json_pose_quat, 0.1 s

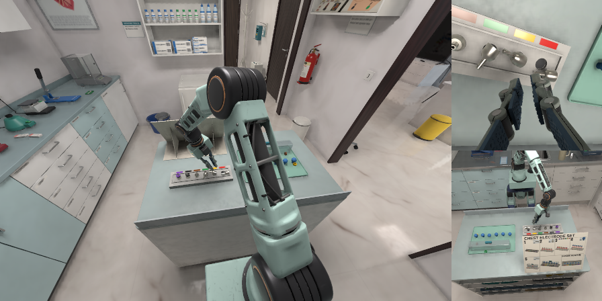R 535 108 974, 3 -32 -95, 55 -78 28, 15. Base. Camera 2 122 1572, 72 -11 -68, -16 -99 0
{"arm": {"position": [0.535, 0.108, 0.974], "rotation": [0.159, 0.944, 0.288, -0.035], "gripper": 0.015}, "base": [0.000, 0.000, 0.000]}

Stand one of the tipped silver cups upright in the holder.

{"arm": {"position": [0.534, 0.108, 0.972], "rotation": [0.190, 0.917, 0.346, -0.053]}}
